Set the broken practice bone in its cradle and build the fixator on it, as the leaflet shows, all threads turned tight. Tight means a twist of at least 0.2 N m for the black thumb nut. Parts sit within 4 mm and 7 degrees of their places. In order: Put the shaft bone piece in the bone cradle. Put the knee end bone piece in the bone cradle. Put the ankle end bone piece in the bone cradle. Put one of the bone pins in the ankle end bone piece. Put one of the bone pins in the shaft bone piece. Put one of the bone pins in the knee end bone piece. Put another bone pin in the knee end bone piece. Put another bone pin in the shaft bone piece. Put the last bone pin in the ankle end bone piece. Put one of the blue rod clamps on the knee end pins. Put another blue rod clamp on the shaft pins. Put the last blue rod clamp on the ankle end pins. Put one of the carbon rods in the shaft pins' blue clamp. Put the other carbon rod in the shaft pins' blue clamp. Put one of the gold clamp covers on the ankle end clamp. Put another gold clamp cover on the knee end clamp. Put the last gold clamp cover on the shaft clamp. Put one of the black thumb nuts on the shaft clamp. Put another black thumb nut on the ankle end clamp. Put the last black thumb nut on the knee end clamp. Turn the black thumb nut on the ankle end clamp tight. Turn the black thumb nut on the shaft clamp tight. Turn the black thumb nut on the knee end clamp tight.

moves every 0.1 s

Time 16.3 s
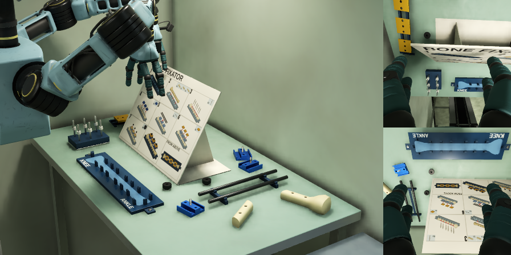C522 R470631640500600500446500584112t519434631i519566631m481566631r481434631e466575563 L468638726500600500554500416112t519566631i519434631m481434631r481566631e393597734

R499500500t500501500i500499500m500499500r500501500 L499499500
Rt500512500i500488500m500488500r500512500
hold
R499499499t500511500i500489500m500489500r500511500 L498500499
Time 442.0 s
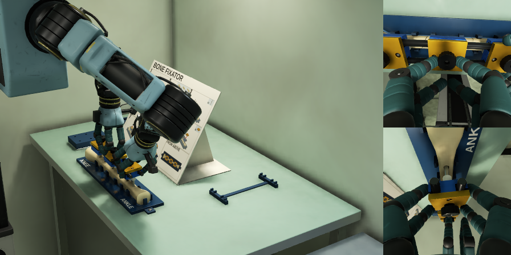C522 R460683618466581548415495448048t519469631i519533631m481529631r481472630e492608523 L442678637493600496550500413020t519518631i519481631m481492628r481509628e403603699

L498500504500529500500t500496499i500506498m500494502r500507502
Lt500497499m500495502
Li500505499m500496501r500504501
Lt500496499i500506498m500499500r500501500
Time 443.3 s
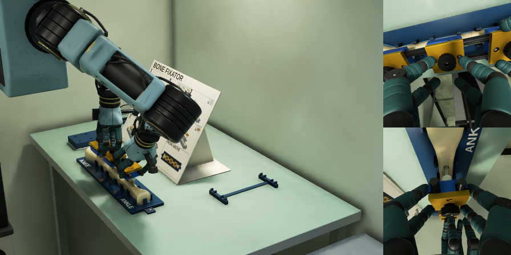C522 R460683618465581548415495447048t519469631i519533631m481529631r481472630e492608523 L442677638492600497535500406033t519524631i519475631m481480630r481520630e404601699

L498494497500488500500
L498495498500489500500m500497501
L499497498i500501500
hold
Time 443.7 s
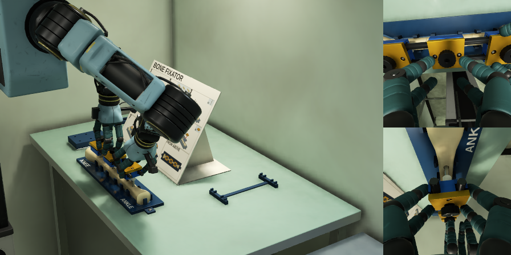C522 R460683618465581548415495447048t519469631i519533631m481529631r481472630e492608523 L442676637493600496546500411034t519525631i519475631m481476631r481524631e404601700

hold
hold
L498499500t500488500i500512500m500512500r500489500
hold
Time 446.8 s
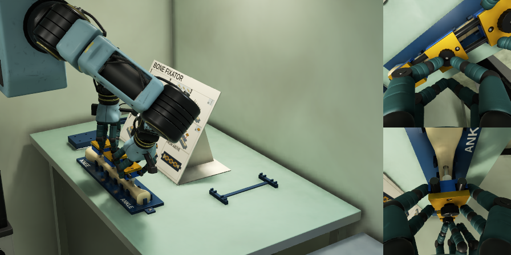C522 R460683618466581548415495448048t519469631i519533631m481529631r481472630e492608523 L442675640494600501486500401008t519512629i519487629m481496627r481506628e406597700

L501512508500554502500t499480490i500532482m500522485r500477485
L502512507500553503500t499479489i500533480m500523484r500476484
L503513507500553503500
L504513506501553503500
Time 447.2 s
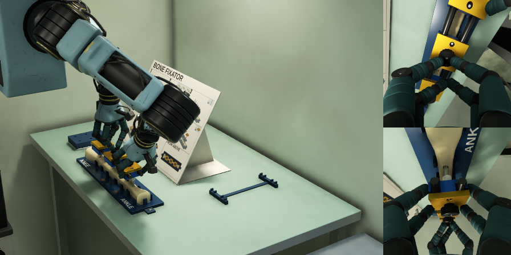C522 R460683618466581548415495448048t519469631i519533631m481529631r481472630e492608523 L443675642496600505432501426009t519512629i519487629m481496627r481506628e410592700

L503513505501542502500
L501513503501525502500
hold
L499513501
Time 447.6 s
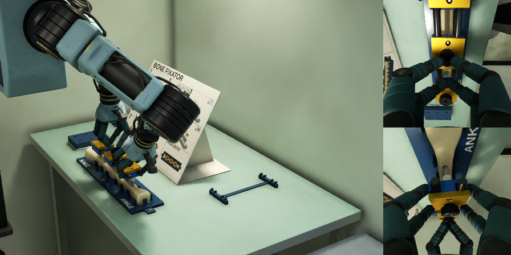C522 R460683618466581548415495448048t519469631i519534631m481529631r481472630e492608523 L444675643498600506414501448008t519512629i519487629m481496627r481506628e411589700

hold
hold
L501513502502518502500
L503513503502532502500
L503513503502531502500
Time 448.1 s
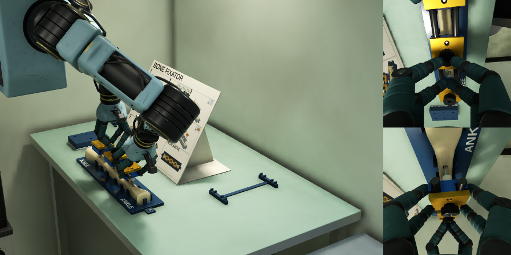C522 R460683618466581548415495448048t519469631i519534631m481529631r481472630e492608523 L445675643498600506408501461008t520512629i519488629m481496627r481506628e412588700

hold
hold
L499513501502503502500
Rt500502500i500493499r500502500
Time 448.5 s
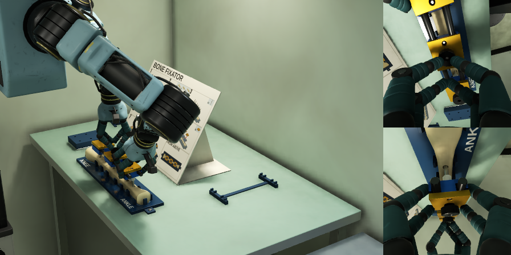C522 R460683618466581548415495448048t519469631i519534631m481529631r481472630e492608523 L445675643499600506403501476008t520512629i519488629m481496627r481506628e413587700

L498513501
hold
L500513501502510501500
L502513501502526501500
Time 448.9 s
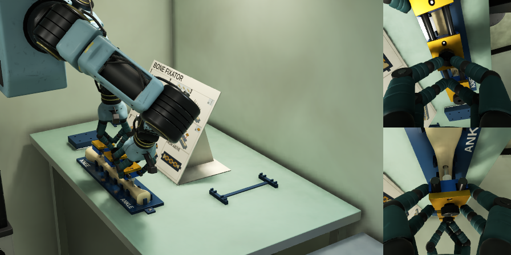C522 R460683618466581548415495448049t519469631i519534631m481529631r481471630e492608523 L446676644499600506403500478008t520512629i519488629m481496627r481506628e413587700

L503513502502532501500
L502513501503524501500
Rt500501499i500493499m500502500r500501499
Ri500494499 L499513501
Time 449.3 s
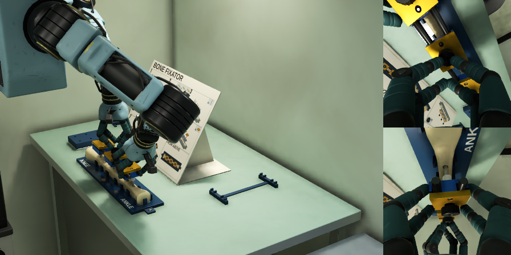C522 R460683618466581548415495448049t519469631i519534631m481529631r481472630e492608523 L447675644501600506400501504008t520512629i519488629m481496627r481506628e415585700

Rr500500499 L499513501502503501500
Rt500502500i500488498m500499500r500503500
Rt500505499i500484497m500494499r500507499
Rt500506499i500483497m500493499r500509499
Rt500505500i500486498m500495500r500507499 L498513501502504501500
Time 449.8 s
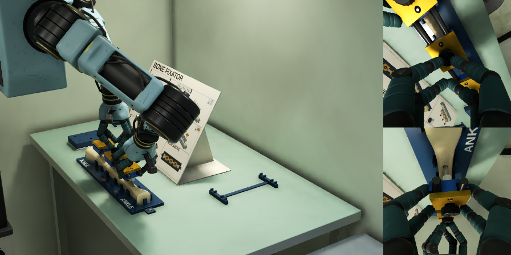C522 R459683618466581548415495448048t519470630i519534631m481528630r481473630e492608523 L447676644501600506400501505008t521512629i519488629m481496627r481506628e415585700

Rt500503500i500488498m500498500r500505499 L500513501503518501500
Rt500502500i500490498m500500501r500503499 L502513501503531501500
Rt500501500i500492499m500502500r500501500 L502513501503530501500
Rt500499500i500493499m500503500r500499500
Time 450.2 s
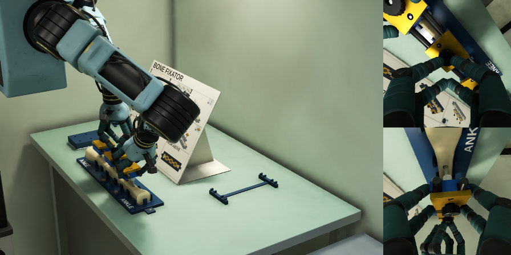C522 R459683618466581548415495448049t519470631i519535631m481529631r481473630e492608523 L448675644502600506404501528008t521512629i519488629m481496627r481506628e416583699

Ri500494499m500504500r500498500 L499513501502509501500
Rt500499500i500494499
Rt500502500i500491499m500497500r500501500
Rt500505499i500486498m500492499r500506499
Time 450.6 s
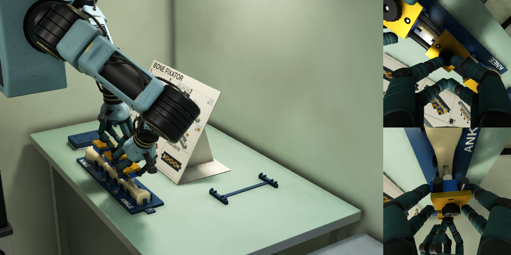C522 R459683618466581548415495448050t519470631i519536631m481531631r481471630e492608523 L448675643502600506406500533008t521512629i519488629m481496627r481506628e417582699

Rt500506499i500483498m500489499r500509499
Ri500485498m500493499r500507499 L497511502
Rt500502500i500488499m500497500r500503500 L497507502
Rt500501500i500491499m500499500r500501500 L497504502
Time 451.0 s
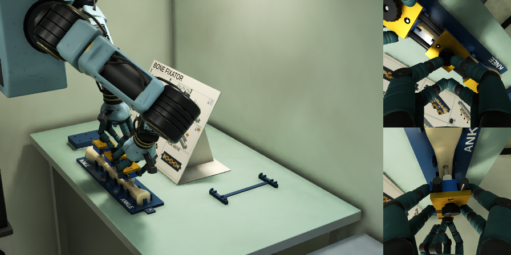C522 R459683618465580548415495448048t519470631i519535631m481528631r481473630e492608523 L448675644502600506406500533008t521512629i519487629m481496627r481506628e416582699

Rt500499500i500493499m500501500r500499500 L497501502
Ri500494499m500502500r500498500 L497500502
Rt500499500i500495499m500503500r500497500
Ri500494499m500502500r500499500
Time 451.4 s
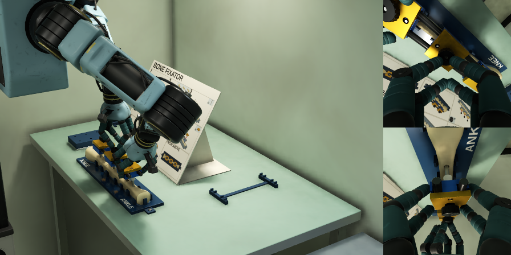C522 R460683618465580548415495448050t519469631i519535631m481529631r481471630e492608523 L448675644502600507406500534008t520511629i519487630m481496627r481506628e416582699

Rt500503500i500490499m500497500r500503500
Rt500505499i500486498m500493499r500507499
Rt500506499i500485498m500492499r500508499
Rt500504499i500488498m500496499r500504499 Lt499480490
Rt500501500i500491499m500499500r500501500 L497500500t499489495i500523489m500512493r500487492
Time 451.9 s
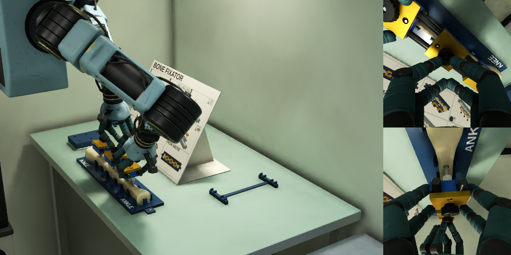C522 R460683618465580548415495448048t519470631i519534631m481528631r481473630e492608523 L448675644503600508406500534008t520511629i519486630m481496627r481506628e417582699

Ri500493499m500501500r500499500 Lt499506501i500501499m500491502r500507501
Rt500499500i500495499m500502500r500498500 Lt499516502i500487501m500478504r500521503
Rm500503500 Lt499518502i500484501m500477503r500521503
Rt500501500m500502500r500500501 Li500481502r500517503
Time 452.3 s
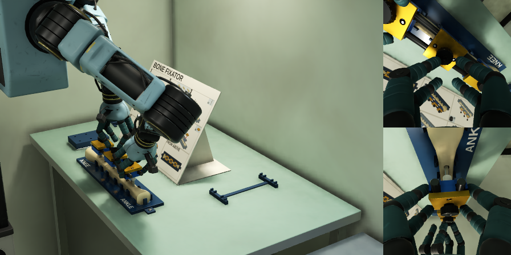C522 R460683618465581548415495447049t519468631i519534631m481528630r481470630e492608523 L448675644502600508406499535026t519523631i519481630m481481630r481520630e417582699

Rt500505500i500491499m500498500r500505500 L500500499t500505500i500484501m500491501
Rt500508499i500488498m500494499r500509499 L500498499t500501500i500495500
Ri500487498m500493499r500509498 L499495499i500501500
Rt500505499i500489499m500496500r500506499 L499488500i500504500
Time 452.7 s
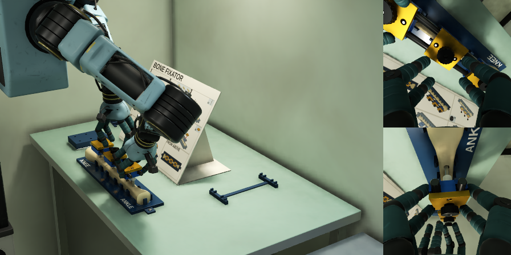C522 R460683618465581548415495447048t519470631i519534631m481528630r481472631e492608523 L448675644502600508406499535044t519528631i519469631m481472631r481528631e417581699

Rt500503499i500492499m500498500r500502499 L498482502500498499500
Rt500501500i500494499m500501500r500499500 L494478506500491500500
Rt500501500i500495499m500502500r500498500 L488479512500483500500
Rt500501500m500503500 L482485519500473500500
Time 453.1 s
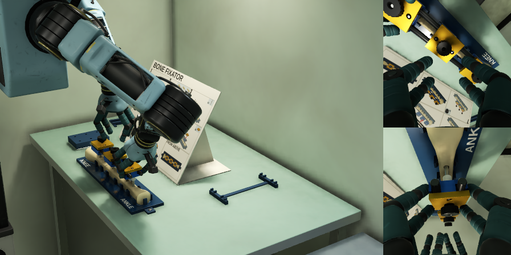C522 R460683618465581548415495447049t519469631i519534631m481528630r481471631e492608523 L446668646502600508404500528041t519528631i519471631m481472631r481528631e414578702

Rt500502500i500494500m500501501r500501500 L478493524500467500500
Rt500504499i500491499m500498500r500504499 L476498527500463500500
Rt500505499i500490499m500496500r500506499 L475500528500461500500
Rr500505499 L475500527500462500500
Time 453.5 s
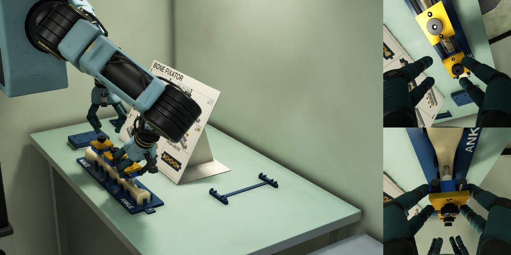C522 R460683618465581548415495447048t519469631i519534631m481528630r481472630e492608523 L439666654499600508401500488041t519528631i519472631m481472631r481528631e402578708

Rt500503500i500491499m500498500r500503500 L476502525500464500500
Ri500492499m500499500r500502500 L480508521501470501500
Rt500502500i500493499m500501500r500501500 L485513516501477501500
Ri500494499r500501500 L491512510501486500500
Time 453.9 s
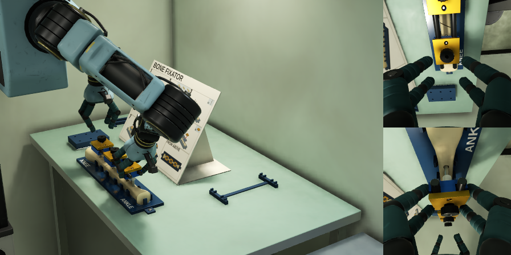C522 R460683618465581548415495447048t519469631i519534631m481528630r481471630e492608523 L432668662496600507412500452041t519528631i519472631m481472631r481528631e391579711

hold
L498502501500498500500
hold
hold
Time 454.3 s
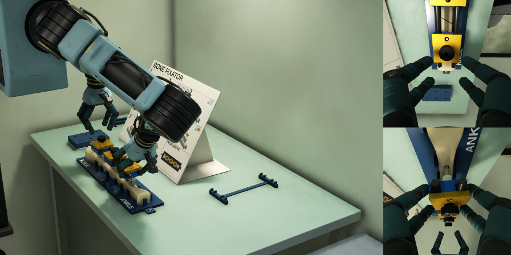C522 R460683618465581548415495447049t519469631i519534631m481528630r481471631e492608523 L431670663495600507415500447041t519528631i519472631m481472631r481528631e390580711

Ri500493499m500499500 Lt500499500i500501500m500501500r500498500
L500504500t500497499i500504499m500505499r500495499
L501509500t500492498i500513497m500513497r500486497e506501499
L500513500t500497500i500505499m500505499r500495499
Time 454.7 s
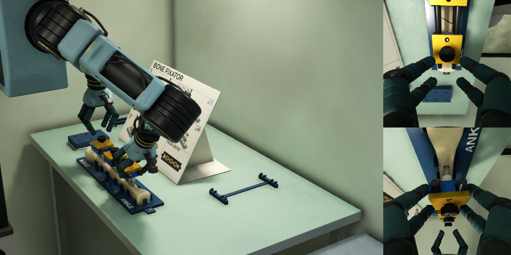C522 R460683618465581548415495447048t519469631i519534631m481528630r481471631e492608523 L431672663495600507415499447030t519524630i519478630m481478630r481521630e390580711

L500514499t500492499i500512497m500512497r500489497
L499512499t500503501i500495501m500495501r500506501
L499510499t500503501i500494502
L499507499m500492502
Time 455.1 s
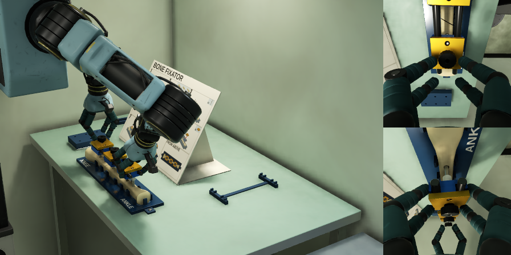C522 R460683618465581548415495447048t519469631i519534631m481528630r481471631e492608523 L432676663495600507415499447031t519524631i519477630m481477630r481522630e392582710

L499505500i500496501r500505501
hold
hold
hold
Lt500495500i500505500m500505500r500495500
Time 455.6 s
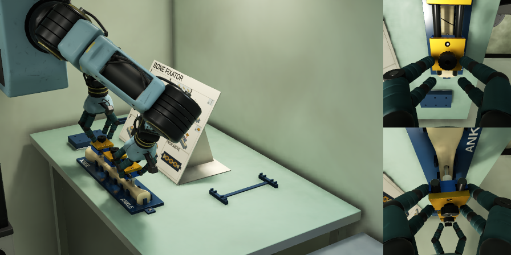C522 R460683618465581548415495447048t519469631i519534631m481528630r481471631e492608523 L431677663495600507415499447035t519525631i519474631m481475631r481525631e392582710

hold
R500501500 Lt500495500
R500501500499500501500m500501500 L500500500500502500500t500495500i500505500m500505500r500495500
L501500500500510500500t500498499i500503499m500503499r500497499
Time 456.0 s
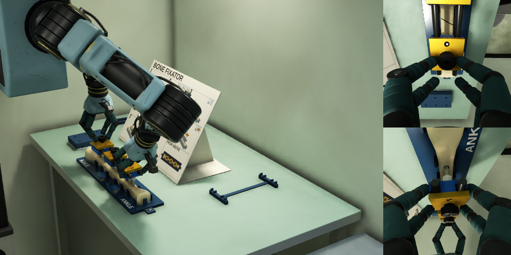C522 R460683618465581548415494447048t519469631i519534631m481528630r481471631e493608523 L432677664495600507414499448023t519519631i519480631m481481631r481520631e392582710

R500501500 L502500501500521500500t500490497i500515495m500515495r500485495
L504500501500536500500t500483492i500526488m500525488r500475488e501500500
R500500500t500503499m500499500r500503499 L506500501500547500500t500481492i500529486m500526487r500474487e502499500
R500500501500500501500 L508500500500554499500i500527488m500517492r500483492e499502500
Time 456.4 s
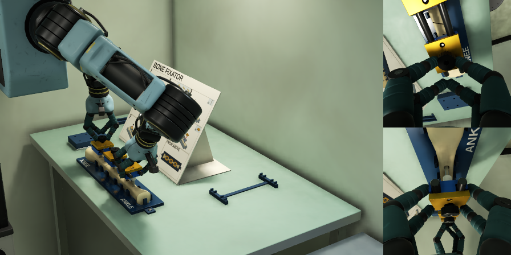C522 R460683618465581547415493447048t519469631i519534631m481528630r481472630e493608523 L433677664498600508401499487019t519517630i519482630m481495626r481506626e393582710

Ri500492499 L508499499500557499500t500485495i500524490m500510496r500490496e501500499
Rt500504499i500491499m500498500 L508499497500558500500t500487495i500522491m500507497r500493497
Ri500490499m500497500r500504500 L507499496500557500500t500488497i500520493m500505498r500495498
Rt500505500i500489499m500496500 L507500495500551500500t500490497i500517494m500503499r500497499
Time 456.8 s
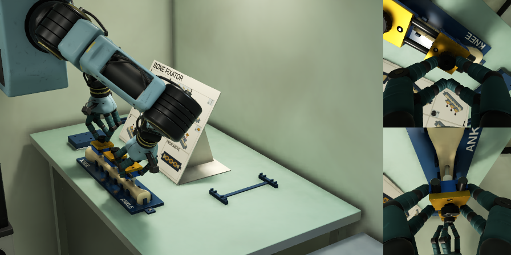C522 R460683619464580547415493447048t519470630i519534631m481528630r481472630e493608524 L436677663504600507414500550020t519517630i519482631m481494627r481506627e394581710

L505500495500543500500t500491498i500515495m500501500r500499500
Ri500490499m500497500 L503500497500528500500t500493498i500512496m500499501r500501501
Rt500503499i500492499m500498500r500503499 Lt499495498i500509497m500496501r500504501
Rt500502499i500493499m500501500r500501499 Lt499496499i500507498m500495502r500505502
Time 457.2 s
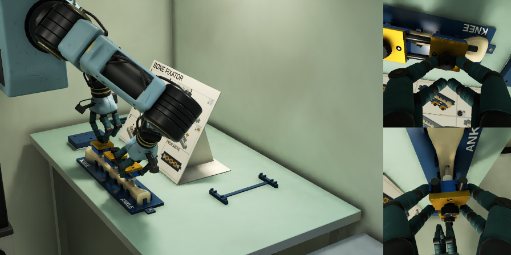C522 R460683619464580547415493447048t518469631i519534631m481528630r481472630e493608524 L438677662506600505434500575020t519518631i519481631m481492628r481509628e396579709

Rt500501500i500495500m500502501r500499500 Lt500497499i500505499m500494502r500506502
Lt500496499
Rt500504500i500491499m500498500r500504500 Lt500495499i500507498m500499500r500501500
Rt500505499i500489498m500496499r500506499 Lt500498500i500504499
Rt500507499i500488498m500494499r500507499 L499499499t499500500i500501500m500502500r500498500
Rt500505499i500490498m500497499r500505499 Lt500502500i500498500m500499500r500501500
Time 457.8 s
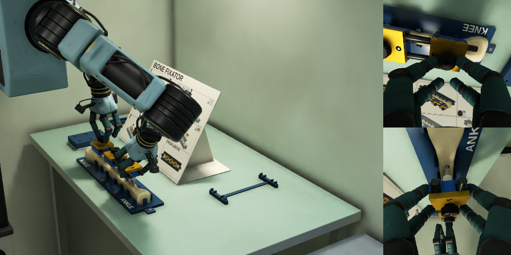C522 R460683619464580547415493447048t518470631i519533631m481528631r481472630e493608524 L437677662506600505434500575023t518519631i519480631m481488629r481512629e396579710

Ri500491499m500498500r500503500 Lt500504500i500496500m500496500r500504500
Rt500503500i500493499m500499500r500501500 L499499500500493500500t500506500i500493500m500491501r500509501
Rm500500501 L497499502500481500500i500495500m500490501r500510501
Rt500502500i500494499r500501500 L495499503500463500500t500502500i500498500m500491502
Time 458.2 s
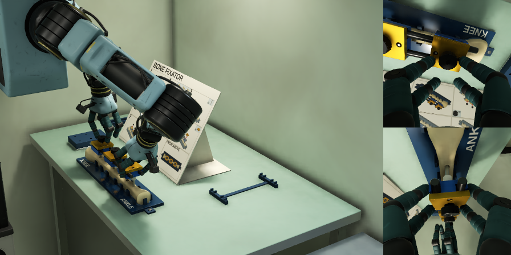C522 R460683619464580547415493447048t518469631i519534631m481528631r481472631e493608524 L437677663505600506425500566034t518525631i519475631m481480630r481520630e396579710

Rm500501500r500501500 L492499503500446500500m500494501r500506501
Rr500499500 L490499503500434500500
Rt500502500i500495500 L488499502501428500500
L488499500501426500500
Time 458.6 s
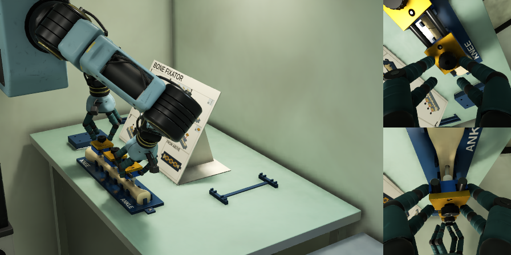C522 R460683619464580547415493448049t518469631i519534631m481528631r481471631e493608524 L434676664499600508400499498033t518524631i519475631m481476631r481524631e392583710

Rt500503500i500493500m500500501r500502500 L488499497501426500500
Rt500504499i500491499m500498500r500503499 L490499495500426500500e490510500
L491500493500426500500
Ri500493499m500499500r500502500 L492500491500426500500
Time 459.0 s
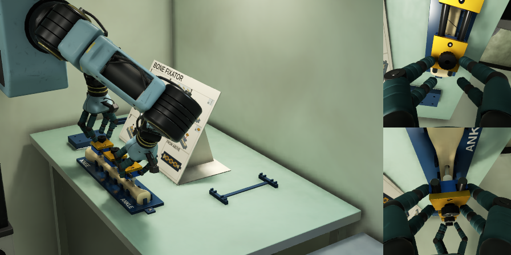C522 R460683619464580547415493447048t518470631i519534632m481528631r481472630e493608524 L431676662493600505436499423033t518524631i519475631m481476631r481524631e388587710

Rt500502500i500494499m500501500r500500501 L494500490500426500500
L496500489501426500500
L499500489501426500500
Rr500501500 L501500489500426500500
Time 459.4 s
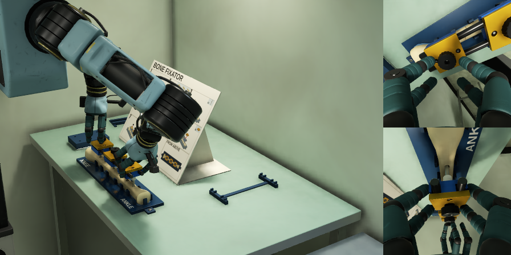C522 R460683619464580547415493447049t518469631i519534631m481528631r481471631e493608524 L430676659492600499516500401033t518524631i519475631m481476631r481524631e384592709

L503500489500426500500e492509498
L505500490500425500500e493508498
L507499492500425500500e494508497
L509499494500426500500e493509497
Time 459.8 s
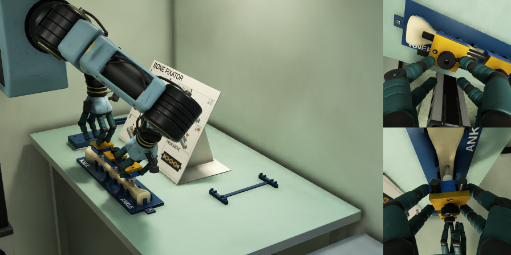C522 R460683619464580547415493448049t518469631i519534631m481529631r481471631e493608524 L432676655496600493586500448033t518524631i519475631m481476631r481524631e382595708

L510499496500426500500e493509497
L510500499501426500500
L510500501501426500500
L510500503500426500500
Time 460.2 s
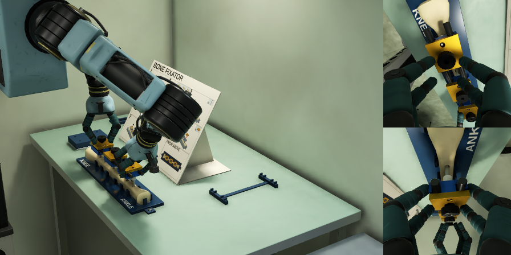C522 R460683619464580547415493448049t518469631i519534631m481529631r481471631e493608524 L435676655502600493595500530033t518524631i519475631m481476631r481524631e379598707

L509500505500426500500
Ri499495500 L507500507500425499500
L506500508501425500500e494509496
L503500509500426500500e495508496
